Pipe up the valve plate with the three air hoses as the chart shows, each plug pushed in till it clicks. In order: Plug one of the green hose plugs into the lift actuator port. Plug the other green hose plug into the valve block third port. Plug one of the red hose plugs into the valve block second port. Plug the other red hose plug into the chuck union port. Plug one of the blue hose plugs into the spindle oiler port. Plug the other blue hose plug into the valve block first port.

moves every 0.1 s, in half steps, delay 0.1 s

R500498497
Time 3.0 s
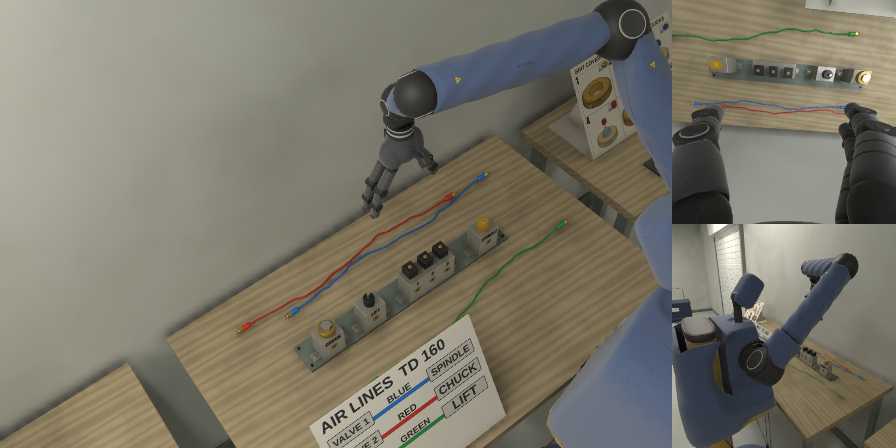C552 R509825530500600500420500441152t500408677i515590678m485590678e618739550

R500498497
hold
Re496500504
hold
Re495496509
Re493496510
Re494492513
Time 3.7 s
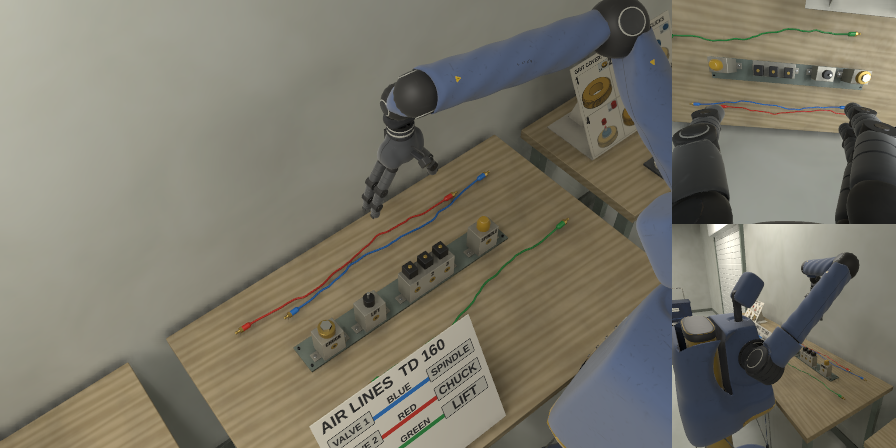C552 R509825531500600500419500441152t500408677i515590678m485590678e618738551

Re494494513
R498500496e494490513
Re494490516
R500498497e494488516
Re492488517
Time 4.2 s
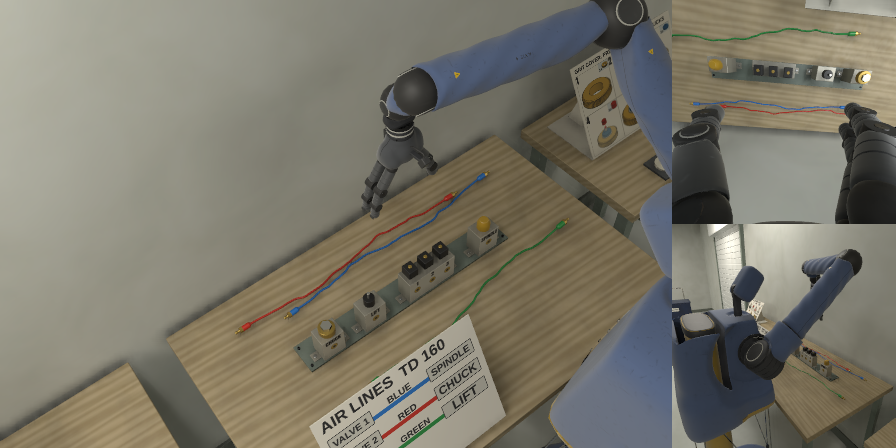C552 R509825530500600500420500441152t500408677i515590678m485590678e617735554

Re492488517
Re491486519
Re491484519
Re491484519
Re490484518
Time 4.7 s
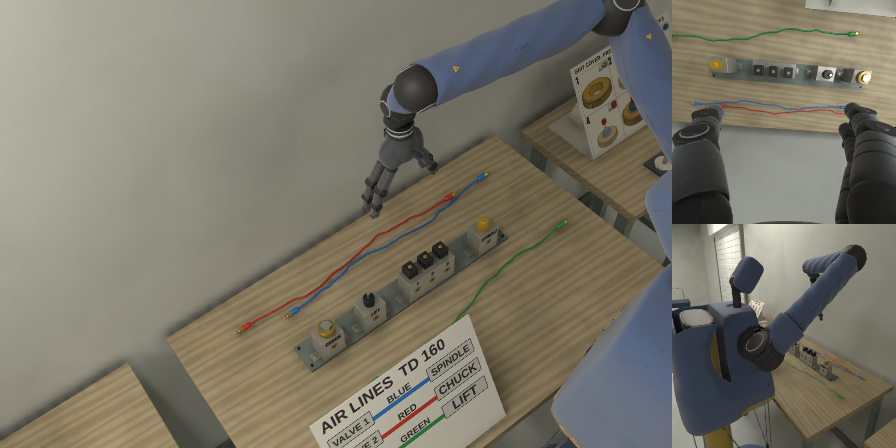C552 R509826530500600500419500441152t500408677i515590678m485590678e615729559

Re490484518
Re490484518
R500500497e490486518
Re491484516
Re491484516
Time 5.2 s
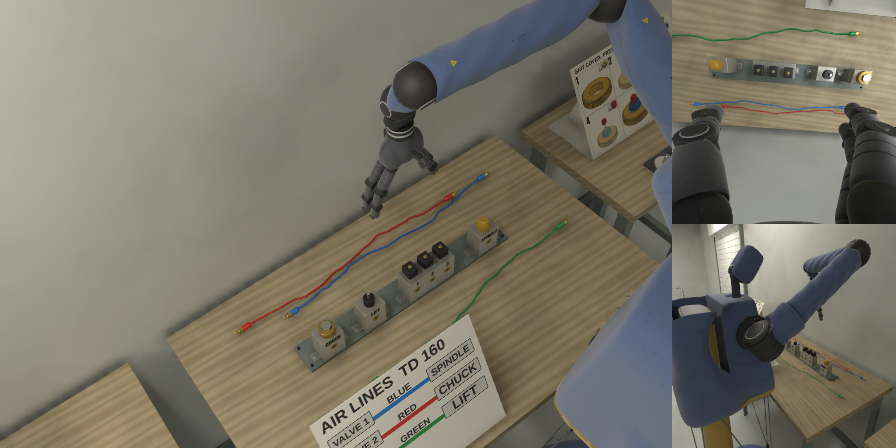C552 R509826530500600500419500441152t500408677i515590678m485590678e613724563

R500498497e489484515
Re489486515
Re489486515
Re489486515
Re488484513
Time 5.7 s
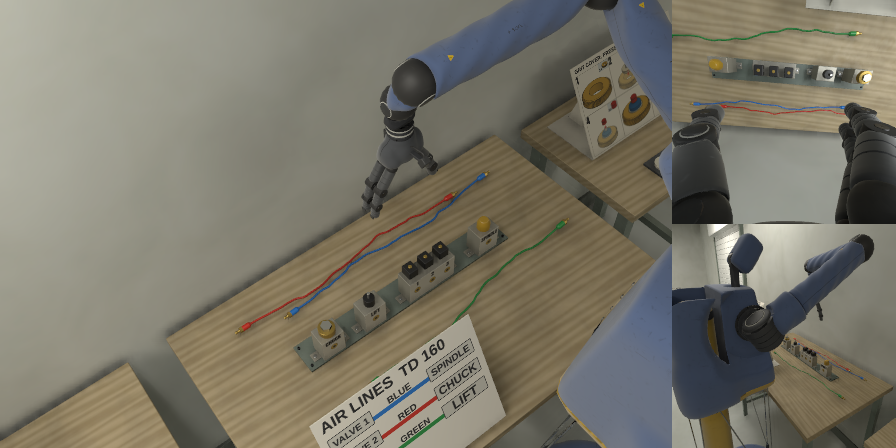C552 R509826531501600500419500441152t500408677i515590678m485590678e612720565

Re488484513
Re488484513
Re489484512
Re489486512
R498498496e489488512
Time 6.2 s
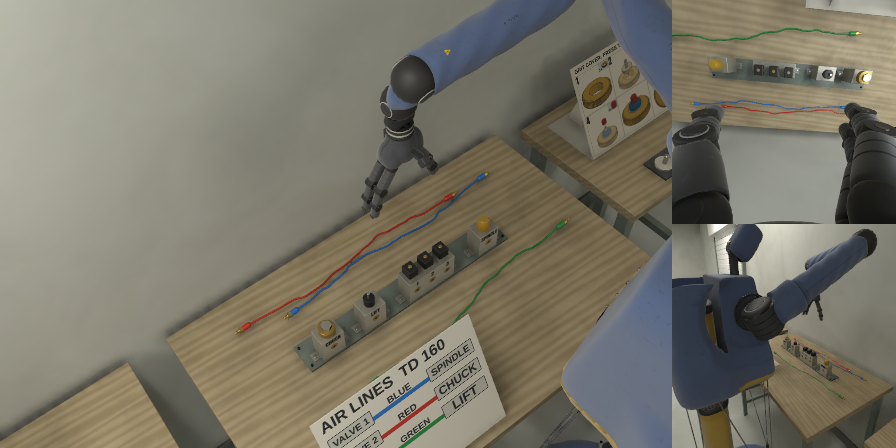C552 R509826530500600500419500441152t500408677i515590678m485590678e609714569

Re488486511
R500496497e488486511
Re489484509
Re489486509
Re489488509
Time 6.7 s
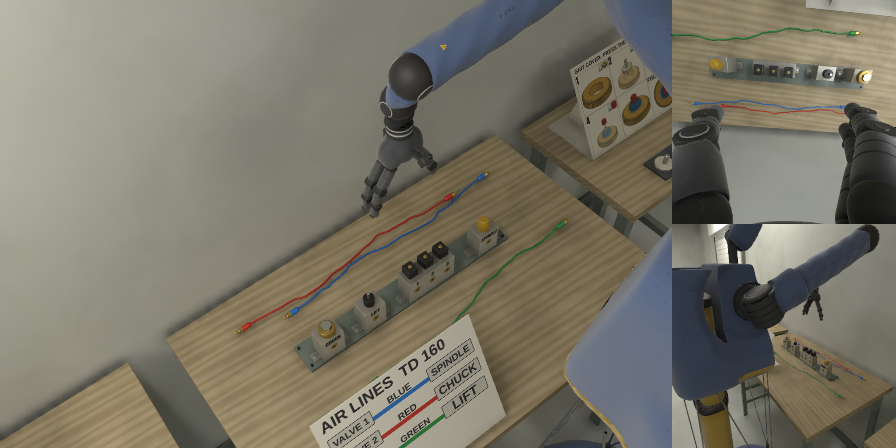C552 R509825530500600500420500441152t500408677i515590678m485590678e606709571

Re490490508
Re492492506
Re493494505
Re493496505
hold
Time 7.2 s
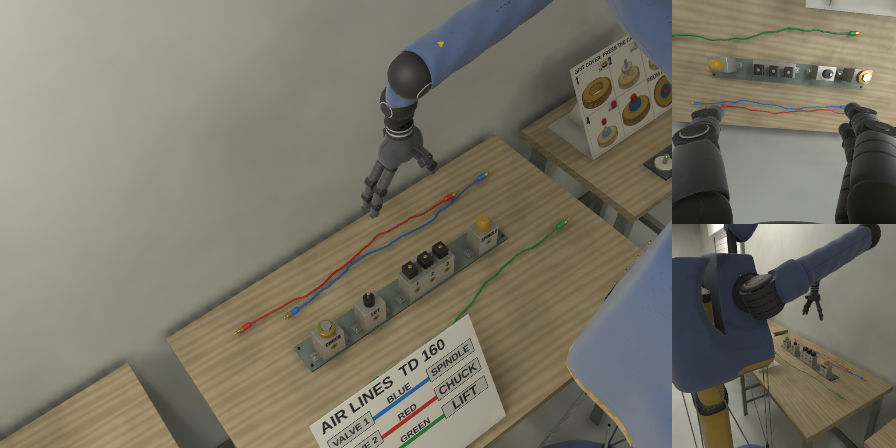C552 R509826530500600500420500441152t500408677i515590678m485590678e605706572

Re495498503
hold
R498494496
hold
hold
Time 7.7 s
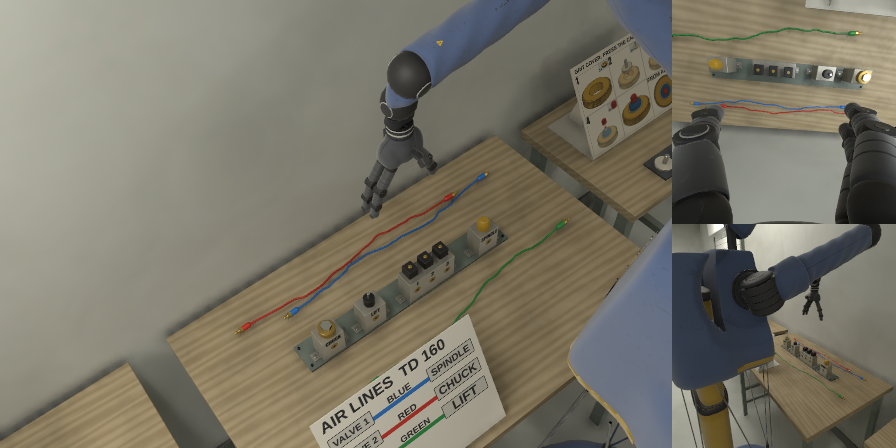C552 R509826530500600499420500441152t500408677i515590678m485590678e604705573

hold
hold
B500503500
B499509500
B497518500
B496527500
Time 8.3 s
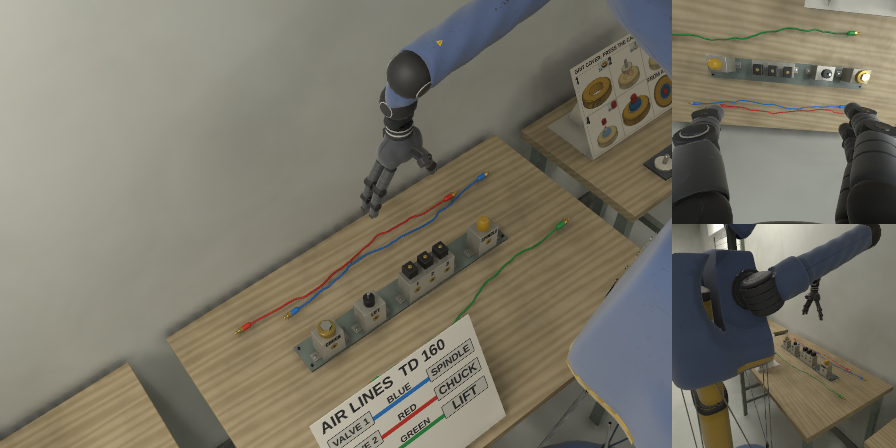C552 R508825530500600499420500441152t500408677i515590678m485590678e603705572

B495535500
B494543500
B493550500
B493557500
R501498499 B492562500
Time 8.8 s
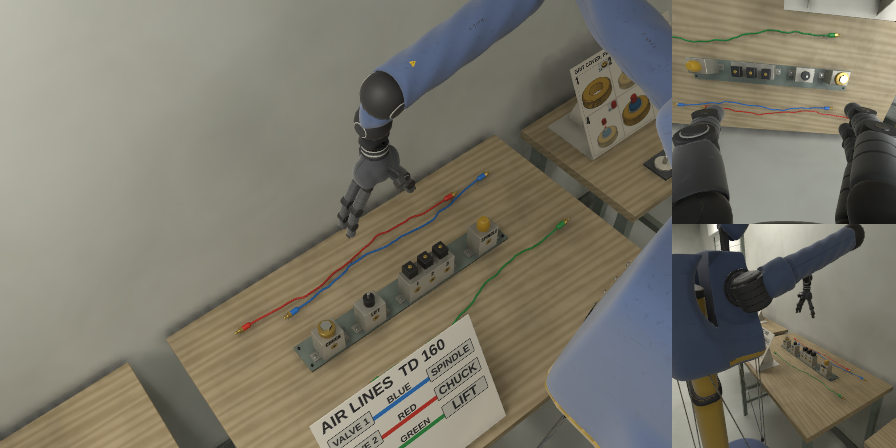C552 R494825515500600500420500441152t500408677i515590678m485590678e588705557

B491566500
B490569501
B490571501
B490571500
B491571500
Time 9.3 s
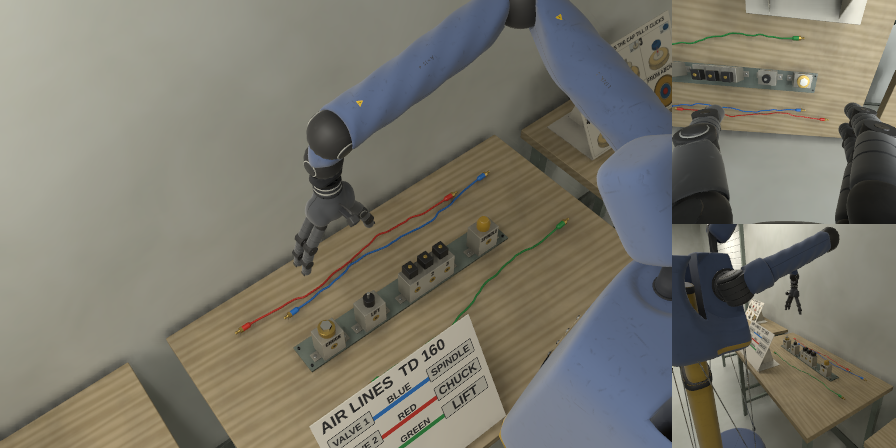C552 R466825488500600500420500441152t500408677i515590678m485590678e559705528

B491570501
B491567501
B491563500
B492558500
B493552500
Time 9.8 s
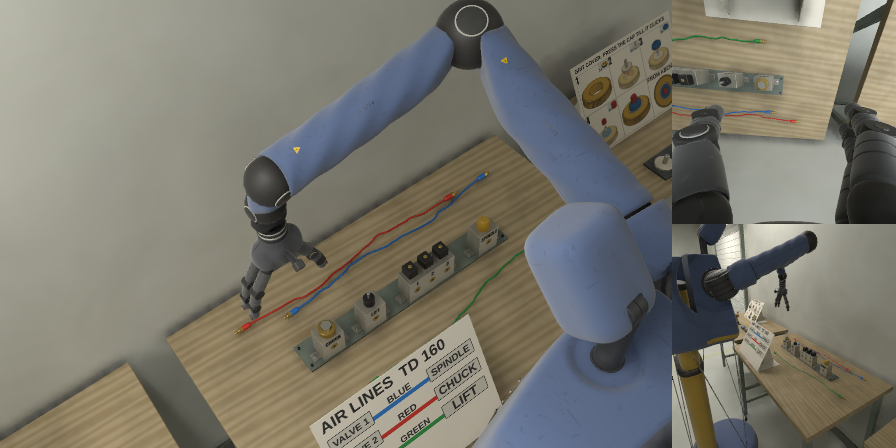C552 R441826463500600500420500441152t500408677i515590678m485590678e534705504

B494545500
B495538500
B496530501
B497521500
B498512500
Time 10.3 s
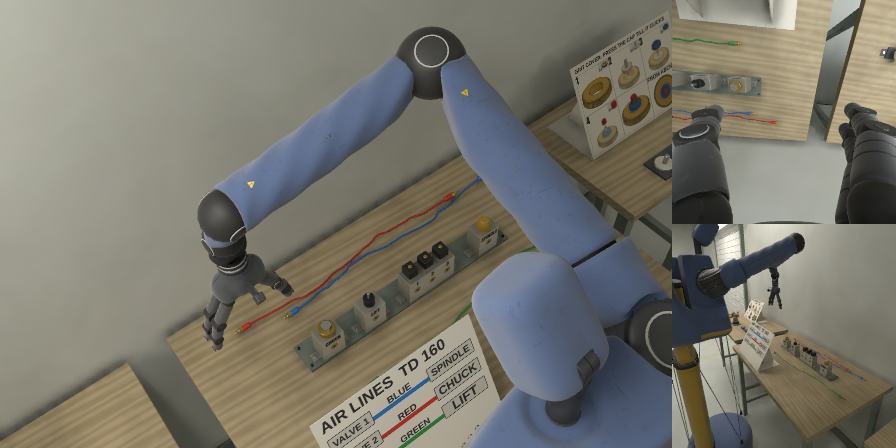C552 R426826449500600500420500440152t500408677i515590678m485590678e521705491

hold
hold
hold
hold
hold
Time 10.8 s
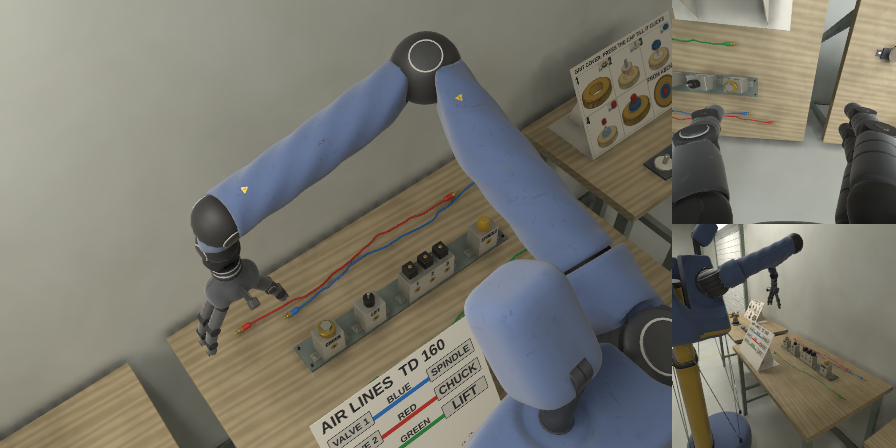C552 R425825448500600499420500440152t500408677i515590678m485590678e520705490

hold
hold
hold
R501498499
hold
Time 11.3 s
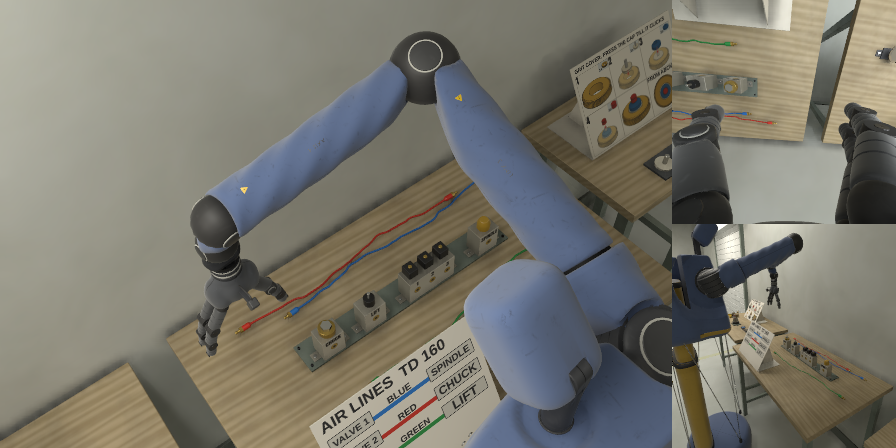C552 R425825448500600500420500440152t500408677i515590678m485590678e520705490

hold
hold
hold
hold
hold
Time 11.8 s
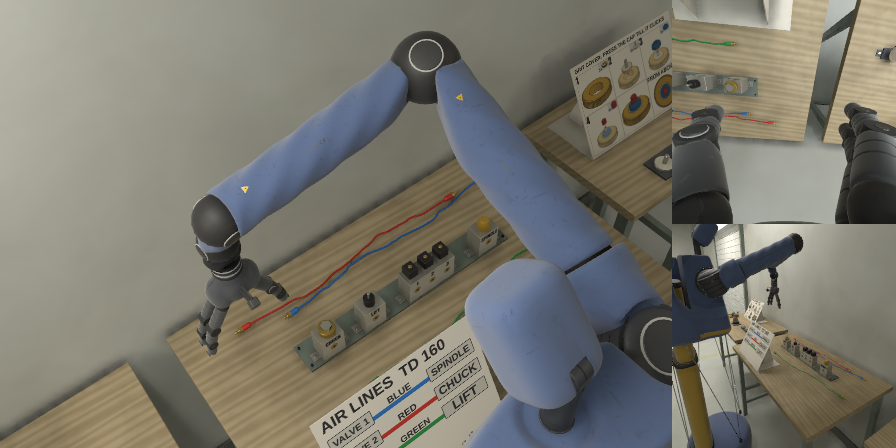C552 R425825448500600500420500440152t500408677i515590678m485590678e520705490

R517520499500484500500t500507500i500493500m500493500
R533542503500468500500t500512500i500488500m500488500
R543554504500462500500t500511500i500489500m500489500
R541554502500462500500t500509499i500490499m500490499
R541556502500462500500t500507499i500489499m500489499e514518518
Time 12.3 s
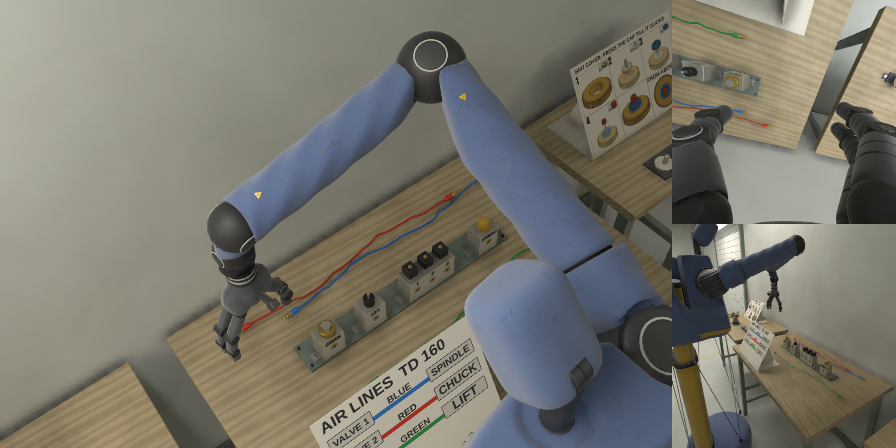C552 R433836449500600499437500422132t500422677i515576678m485576678e523709495

R541554502500462500500t500506500i500489500m500489500
R541552502501462501500t500506500i500488500m500488500
R540552501500462500500t500507500i500488500m500488500
R541554502501462499500t500508500i500488500m500488500
R540554504500462500500t500508500i500488500m500488500
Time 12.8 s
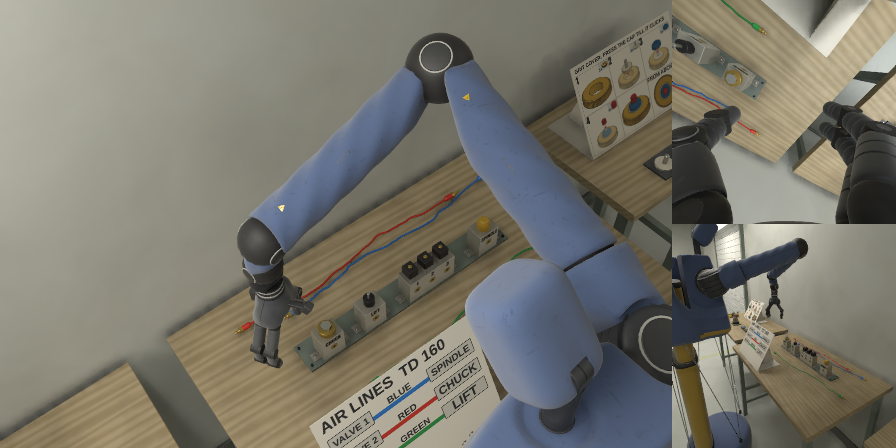C552 R443850450500600500468500405102t500433677i515557678m485557678e527714499

R541554502500462500500t500509500i500488498m500488498e513520515
R540552504500464500500t500509500i500488493m500488493
R541552502500462500500t500510500i500488487m500488487
R541552502500462500500t500510500i500488485m500488485
R541554502500462500500t500510497i500489490m500489490
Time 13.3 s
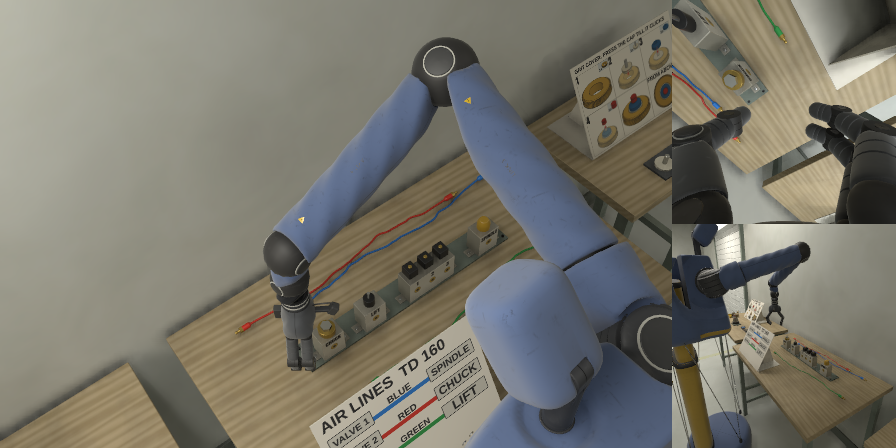C552 R454865452500600500502500400066t500447677i515536665m485536665e530719503

R543554504501462501500t500512489i500490495m500490495
R540552504501462501500t500512485i500491499m500491499e508524512
R541552502501462499500t500512486i500494499m500494499e505522510
R537550501500462500500t500509492i500495500m500495500e505528510
R538550502500462500500t500507497i500496500m500496500e520550523
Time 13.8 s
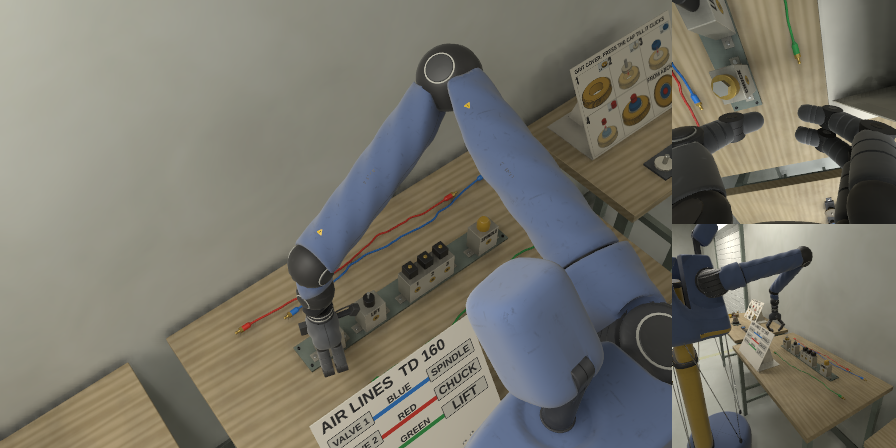C552 R465880453500600500537500407035t500467659i515524660m485524660e532726506

R537544504500464500500t500506500e531562531
R538548502500464500500t500505500e533564530
R543554504501464501500e538578532
R550564505501466501500t500504499i500498499m500498499e540580531
R557574506500478500500t500503500i500501500m500501500e551592533
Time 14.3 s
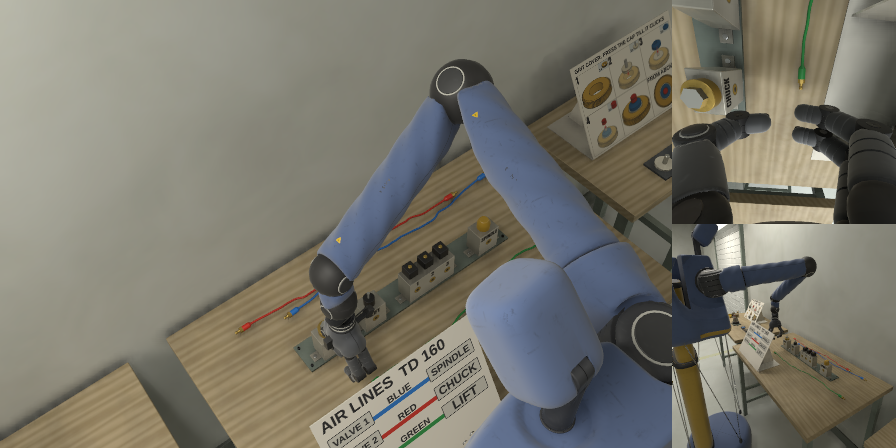C552 R476894455500600500565500424025t500474658i515521660m485521660e540743514

R560576505500490500500t500503499i500498499m500498499e563600532
R554566506t500502500i500501500m500501500e554584524
R544550505
R524526500
hold
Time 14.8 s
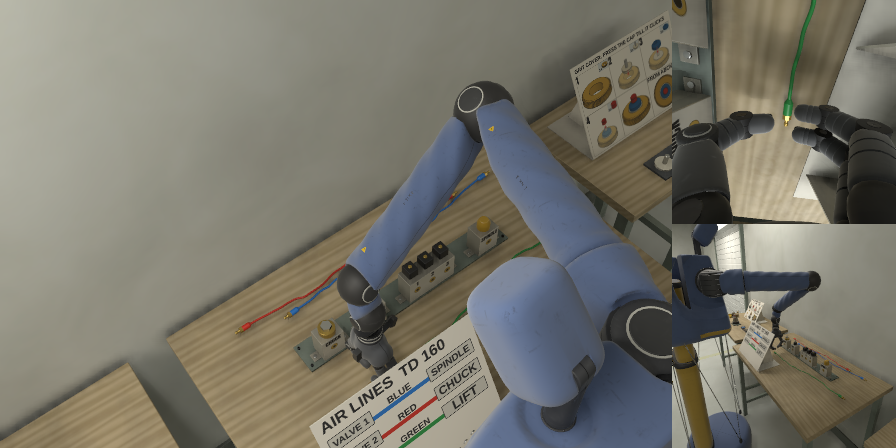C552 R488909457500600500568500427022t500477658i515521660m485521660e550759518

hold
hold
hold
hold
R500496497
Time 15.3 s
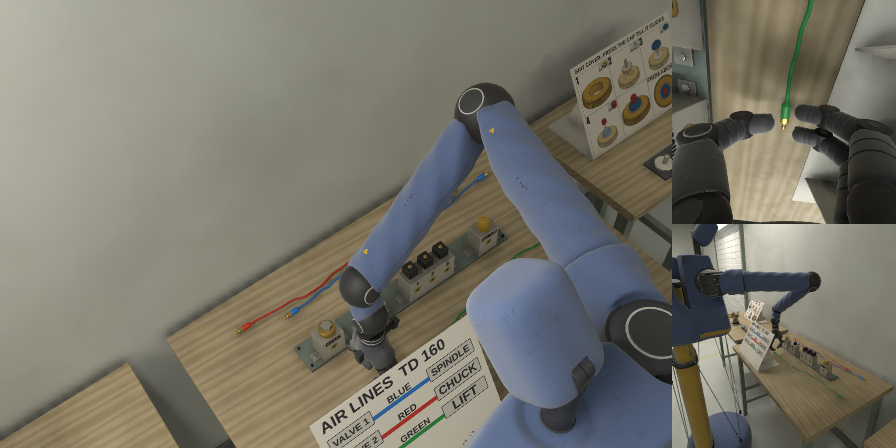C552 R489910457500600500568500427022t500477658i515522660m485522660e551760519

R498494496
hold
hold
hold
R500500497
R500506497
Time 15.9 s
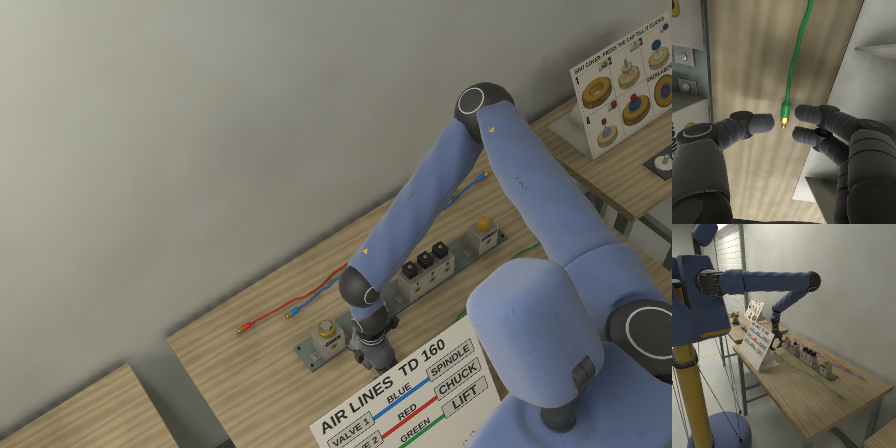C552 R488909456500600500568500427022t500477658i515522660m485522660e551760519

R500510494
R500510494
R501508496
R501510496
R501510496
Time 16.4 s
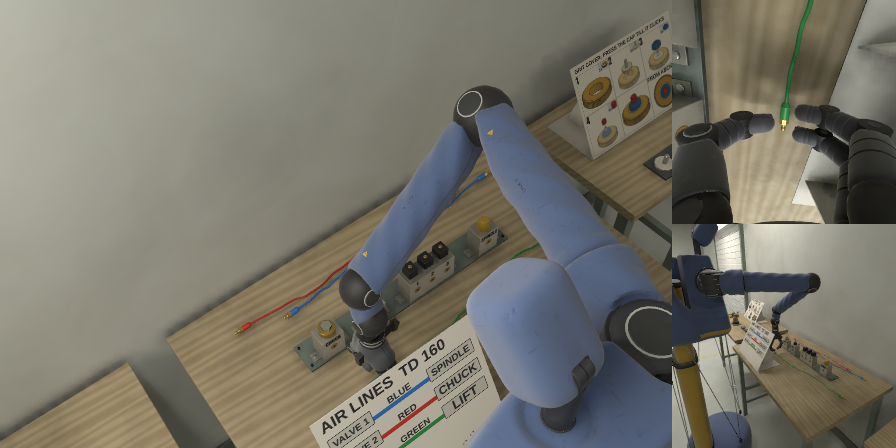C552 R489912456500600500568500427022t500477658i515522660m485522660e550762518

R500510494
R500508494
R501510496e509518502
R500510497e514530502
R500510497e514530502
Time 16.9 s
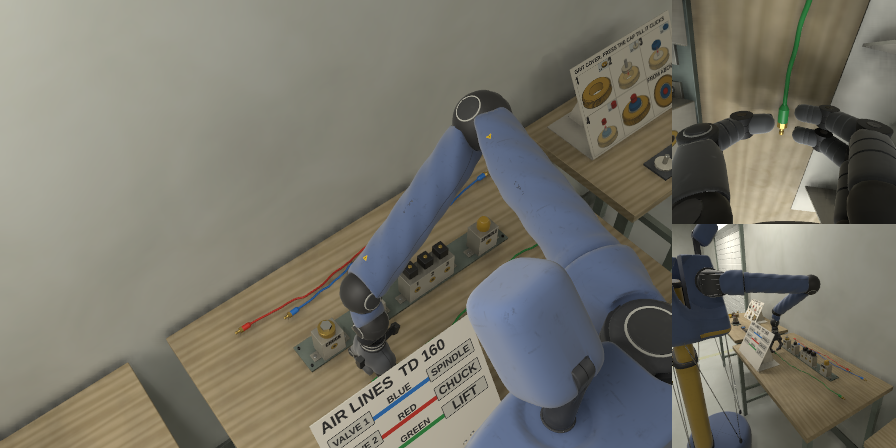C552 R489915456500600500568500427022t500477658i515522660m485522660e551767519

R501510496e514530502
R500508497e510522501
R500510497e511520502
R500508497
R500510497
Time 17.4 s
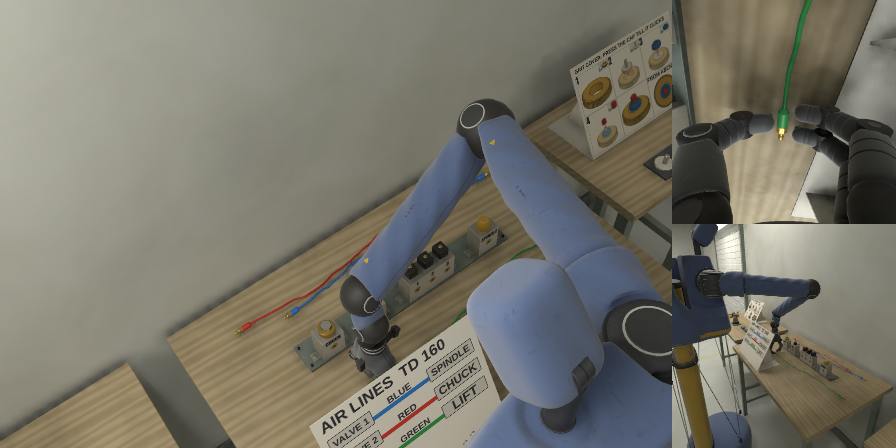C552 R489918455500600500568500427022t500477658i515522660m485522660e553772519

R499510499
R499510499
R500508497
R501510496
R500498497
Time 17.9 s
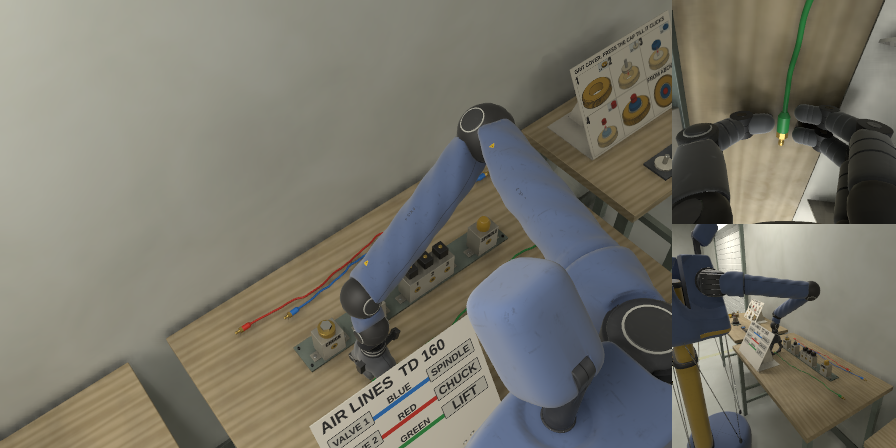C552 R489921455500600500568500427022t500477658i515521659m485521659e553774519

Rt500500501
Ri500500501m500500501
hold
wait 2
R501500499t500505500i500495500m500495500
R503500500
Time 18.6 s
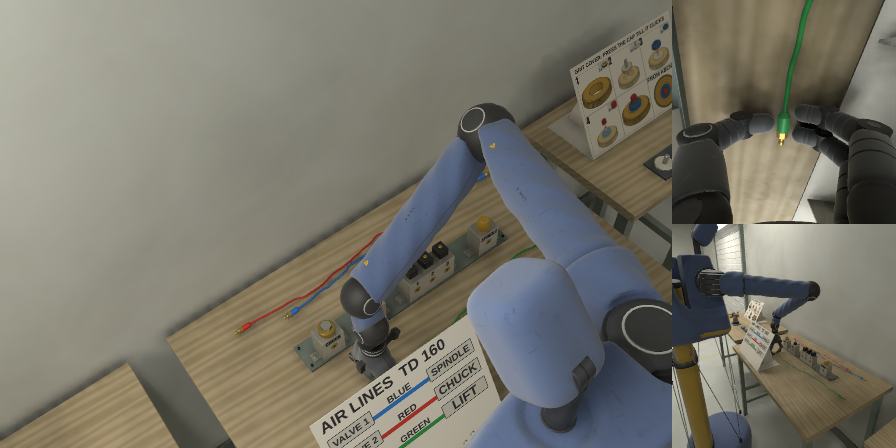C552 R489920455500600500568500427021t500477659i515521660m485521660e553773519

Ri500495500m500495500
Rt500503500i500495500m500495500
Rt500503500i500496500
Rt500498500i500496500m500501500
Ri500495500
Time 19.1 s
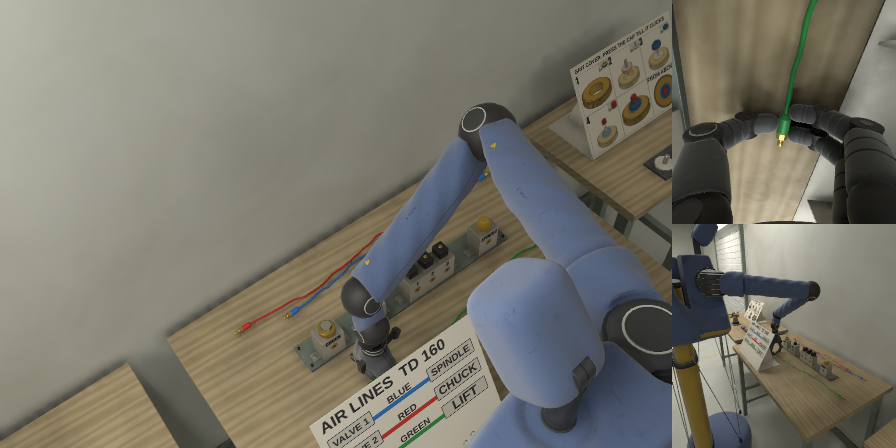C552 R489920456500600500568500427010t500482659i515514660m485515660e553773519

Rt500502499i500498499m500498499
R500500497t500508497i500496498m500494498
Rt500512494i500493496m500490496
Rt500512494i500492496m500490496
hold
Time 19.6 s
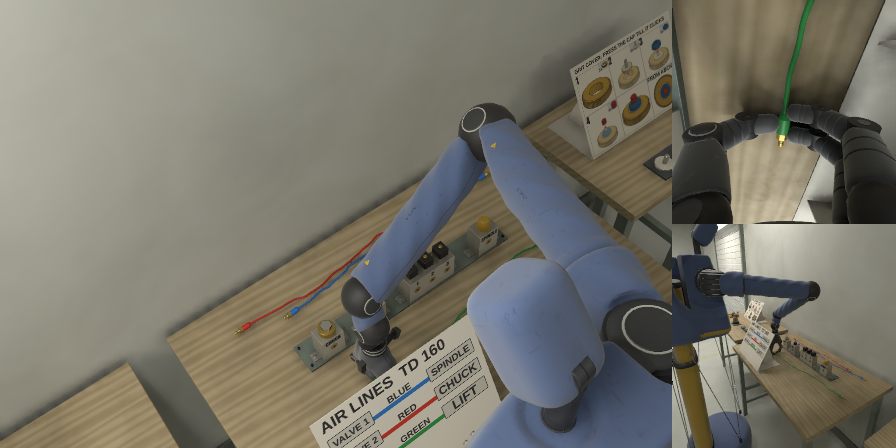C552 R489921456500600500568500427007t500484658i515512659m485514659e553774519

R500496497
R500476497501502499500m500490496
R500454497501506499500t500511494
R500442500500518500500
R503446506500530500500
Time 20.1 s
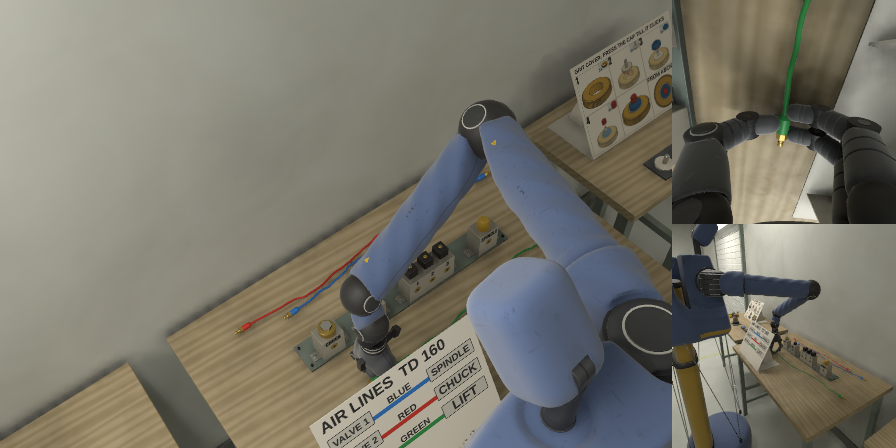C552 R489915456500600500566500424007t500484658i515513660m485514660e555769520

R505456507500536500500e525476509
R503464511500538500500e522478506
R502472510500538500500i500490495m500489495
R502476510501538499500
R505480510501538499500
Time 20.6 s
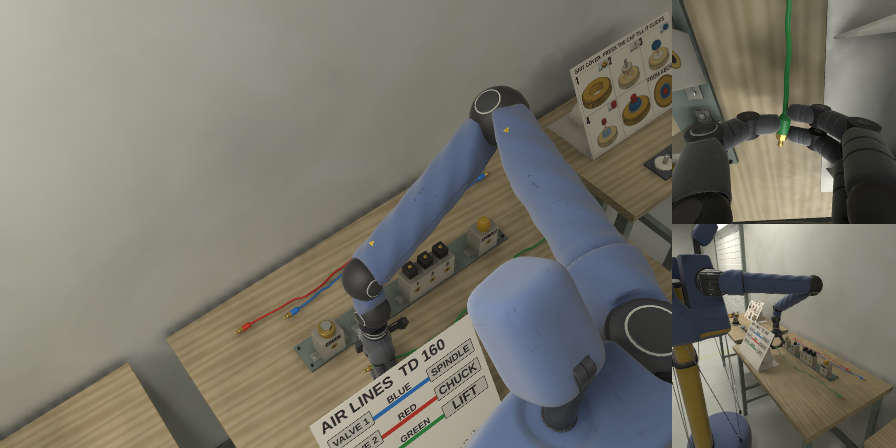C552 R490905459500600500537500407006t500485657i515513660m485515660e560764521

R505480510500538500500
R505482510500538500500
R502482510500538500500
R503482511500538500500e520492505
R503484511500538500500
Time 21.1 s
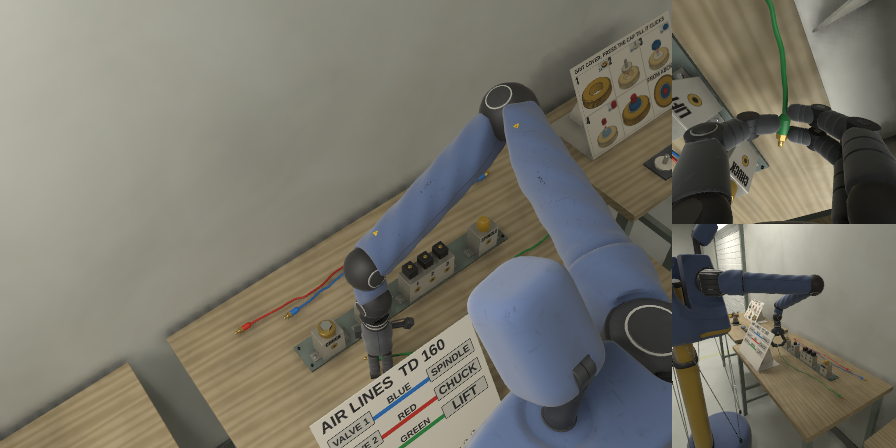C552 R491901462500600500503500400006t500485657i515512660m485515661e565763522

R505484512501538499500
R505484512500538500500
R505490512500538500500
R506490514500538500500
R507492517500536500500
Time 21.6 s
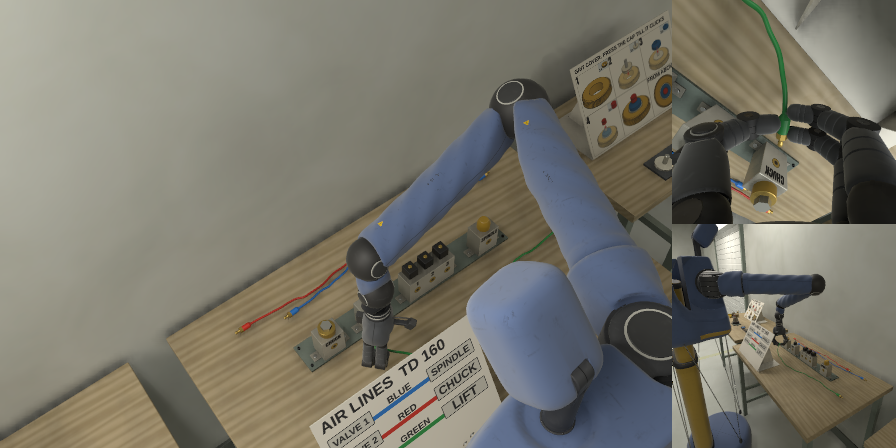C552 R492898466500600500472500404006t500485657i515512660m485515661e569763523

R507496519500538500500e524500503
R505500521501538499500
R507502522501538499500
R508510524500538500500
R509514529501538501500
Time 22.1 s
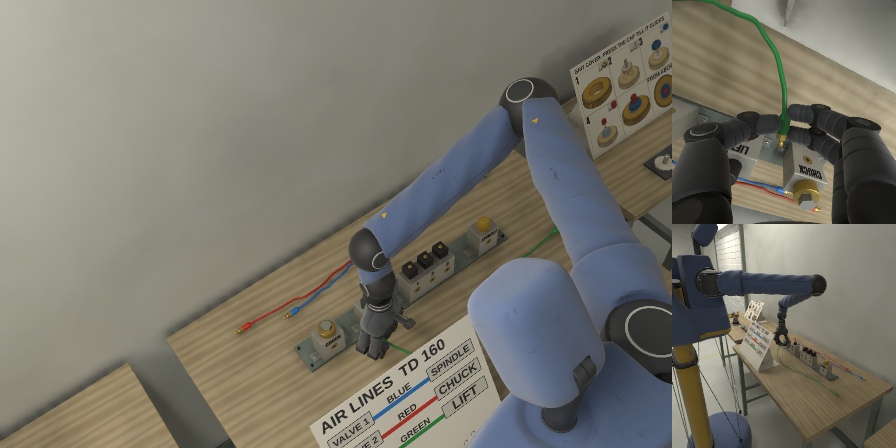C552 R495898472501600500438501422006t500485657i515512660m485515661e576764524

R513528536501534501500
R515540540500528500500
R513542539500516500500e528524501
R510536533e521518500
R506520517501502501500e516510501
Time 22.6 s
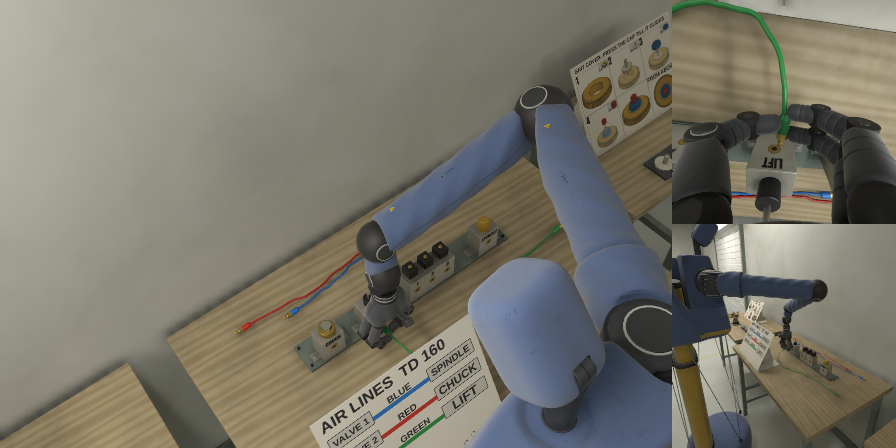C552 R497906481501600500421500438006t500485657i515512660m485514661e582769525

R503506503
hold
hold
hold
R494498500500496500500
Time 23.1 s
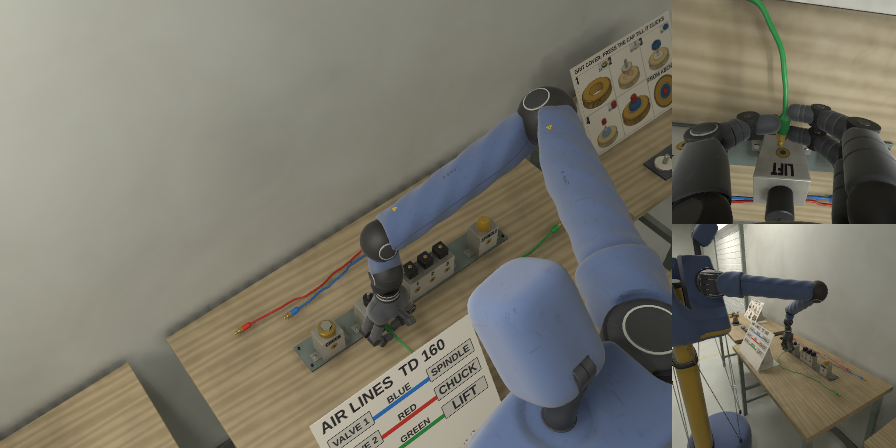C552 R498909484500600500421500439006t500485657i515512660m485514661e583770525

R490500502499492499500
R489500503499492499500
R490498505500494500500
R493498505
R495496506
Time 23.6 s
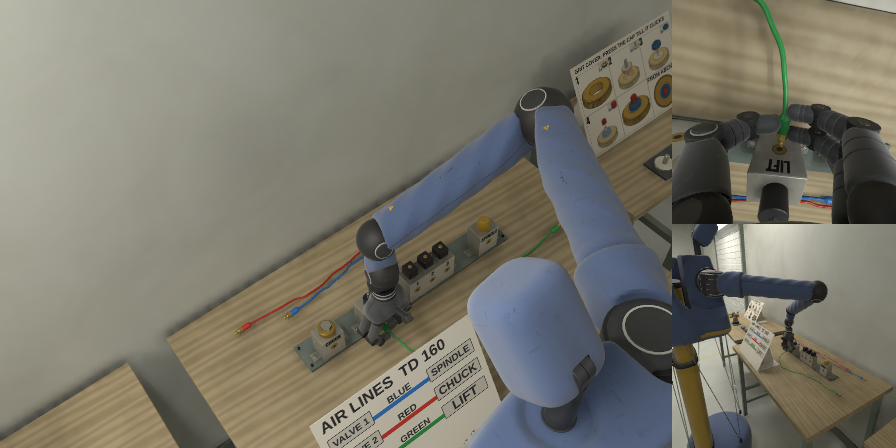C552 R496910485500600500424500435006t500485657i515512660m485514661e582770525

R493496507
R493496507
R492498506
R490498508t500510495i500491495
R491496510t500511495i500490495m500489494
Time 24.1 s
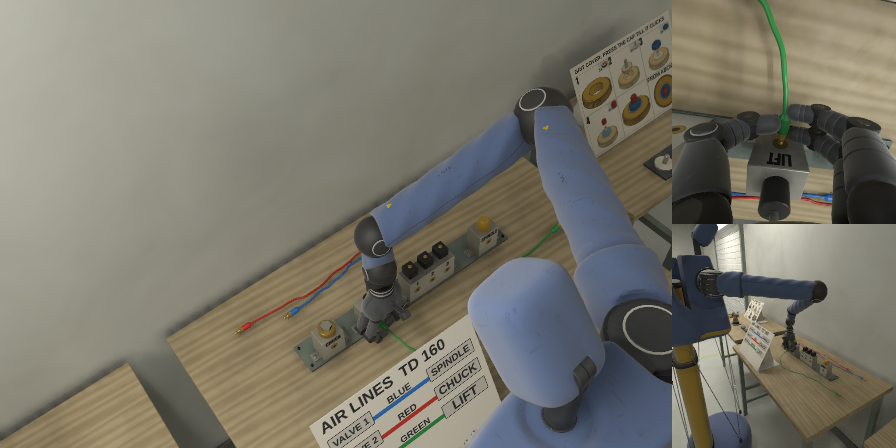C552 R495910487500600500424500435006t500484657i515513660m485514661e581770525

R491496510
R491496510500498500500
R489496512t500511494
R488496513500498500500
R486496512500496500500
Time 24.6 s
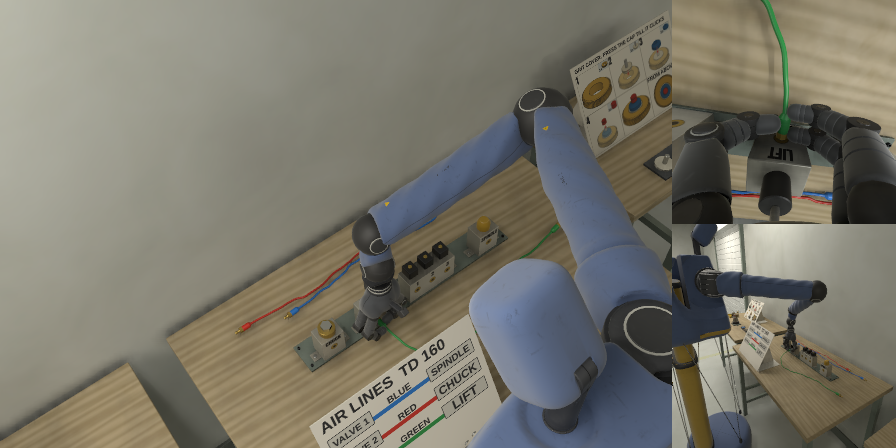C552 R494910489500600500425500434006t500485657i515513660m485515661e581771524

R488496511
hold
hold
R490496508
R493496505t500506497i500495496m500494496
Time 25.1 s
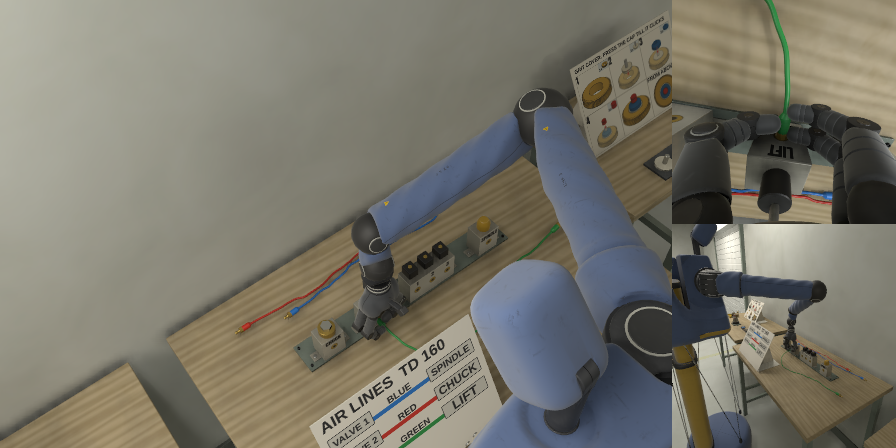C552 R493910490500600500426500432006t500485657i515513661m485514661e580771524

R494496503t500498499i500503498m500502498
R496496499t500493501i500508499m500507499
R497496497t500492502i500508500m500507500
R500496494t500493502m500507501
R501496493t500498501m500506501
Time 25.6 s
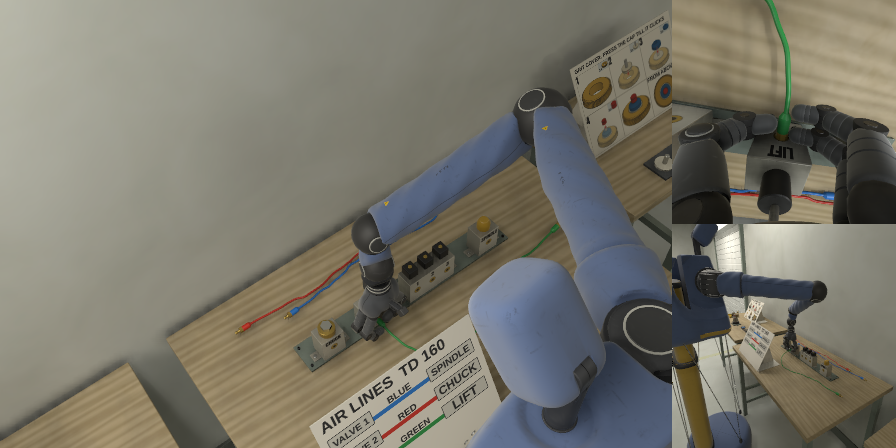C552 R493910490500600500426500432019t500478659i515521660m485519659e581771525

R502492491m500505501
R505472488e504482501
R509448487501504499500m500499500e513468504
R522424493501512499500m500498500e531458504
R537416504500520500500e557452506
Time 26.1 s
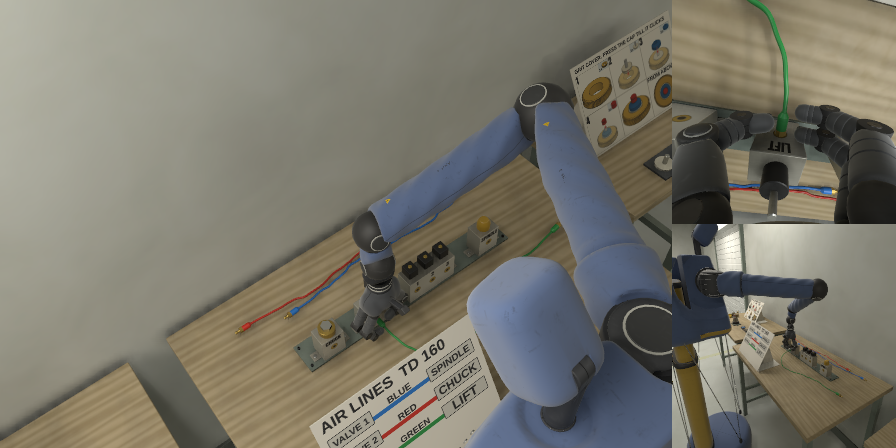C552 R494905488500600500426500433024t500477659i515522660m485524660e582767525

R558428525500526500500
R579454544500530500500m500499500
R589478554500534500500i500499500
R589494554500536500500
R589502554500538500500
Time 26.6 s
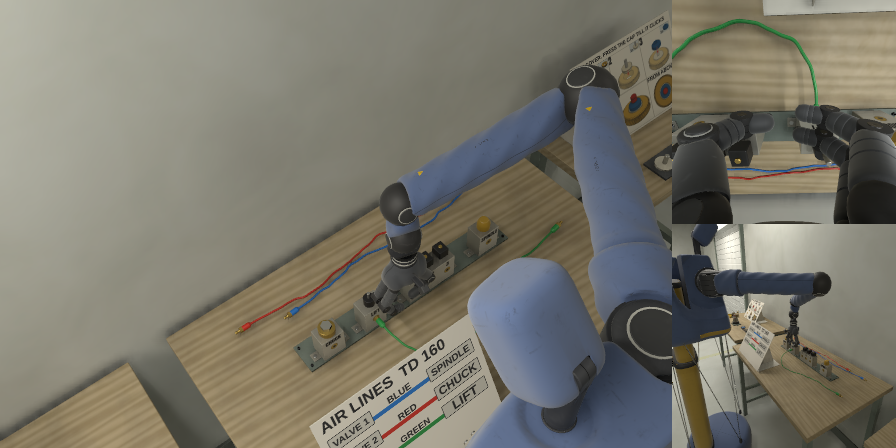C552 R513890498499600500410500456022t500477659i515522660m485522660e610759525

R592504553501538499500t500500499
R596504555501536499500
R596504555501534499500
R599502555501534499500
R599502552503534500500
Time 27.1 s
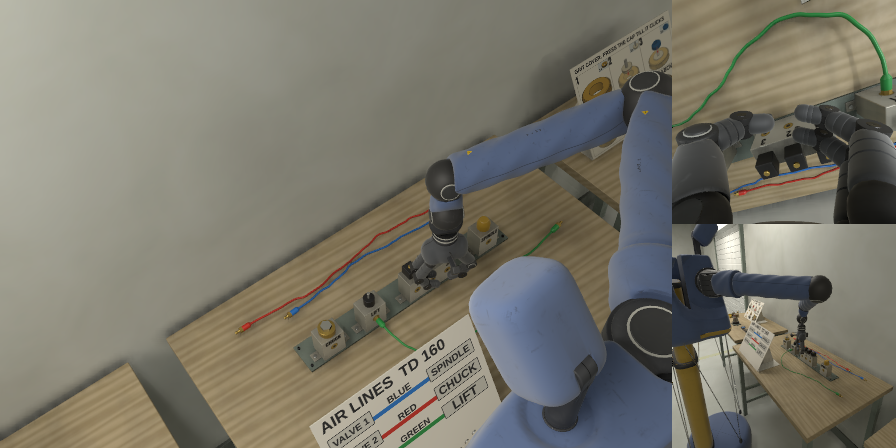C552 R535892511500600501401500484022t500477658i515521660m485522660e633761520

R602502549503534500500e593486466
R602500549503534500500e586482462
R599496549503534500500e586494459
R603498544501534499500e590510454
R601496546501534499500e584508455
